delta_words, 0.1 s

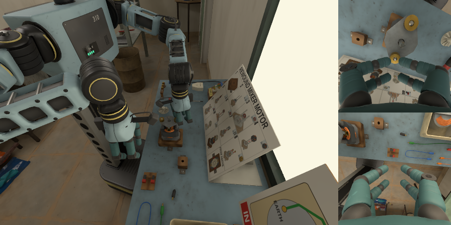R -134 368 241, 0 100 -1, 2 -1 -100, 24, tips 19 -20 131, 19 20 131, -19 21 131, -19 -20 131. L 13 485 447, 0 100 0, -26 0 97, 12, tips 19 14 109, 19 -14 109, -19 -14 109, -19 14 109. Base. Camera 619, -5 70 71, 100 7 0

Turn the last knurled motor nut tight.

R right 0 tipaway 0 close 1t500500499i500500499m500501500r500500500 L left 7 down 1 away 10 ccw 36 open 1t500499500i500499500m500500500r500500500 B500500500
